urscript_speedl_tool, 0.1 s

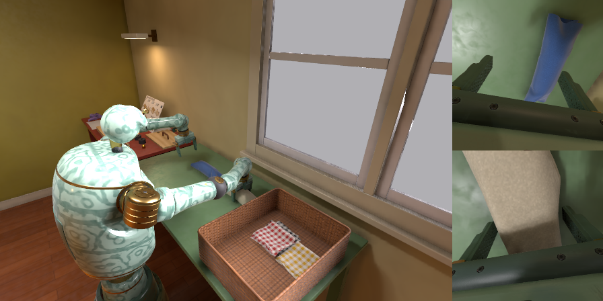R 82 795 1103, 0 99 15, 80 -9 60, 101. L -241 653 1367, 11 99 8, 79 -14 60, 103. Base. Camera 819, 0 43 90, 100 0 0

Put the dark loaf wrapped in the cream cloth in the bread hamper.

speedl(in_tool([0.000, 0.000, 0.000, 0.00, 0.00, 0.00]), a=5) # right
rq_move(20) # right
speedl(in_tool([0.000, 0.000, 0.000, 0.00, 0.00, 0.00]), a=5) # left
rq_move(17) # left
set_base([0.000, 0.000, 0.00])
